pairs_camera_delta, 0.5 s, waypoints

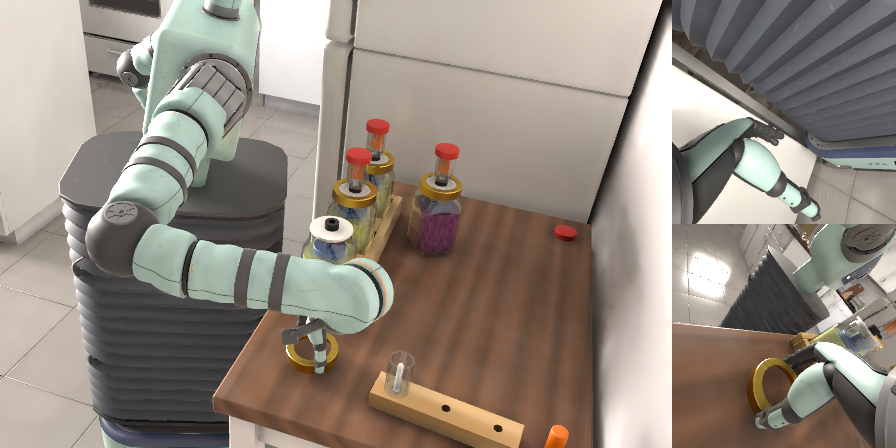R -34 177 953, -8 83 55, -29 -55 78, 70, tips 13 0 105, 18 84 106, 3 82 105. L -284 7 1787, -8 83 55, -68 -44 58, 81, tips 13 10 103, 18 -89 104, 3 -89 105. Base. Camera 1521, 8 -83 -55

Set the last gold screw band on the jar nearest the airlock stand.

R: position x=+16 y=-127 z=-13 rotation rx=+0.9 ry=-9.5 rz=-6.6 grip=-15 thumb thumb_x=+0 thumb_y=+18 thumb_z=+0 index index_x=-1 index_y=-10 index_z=+2 middle middle_x=+0 middle_y=-9 middle_z=+0 | L: position x=+0 y=+0 z=+0 | base forward=+0 left=+0 turn_left=+0.0
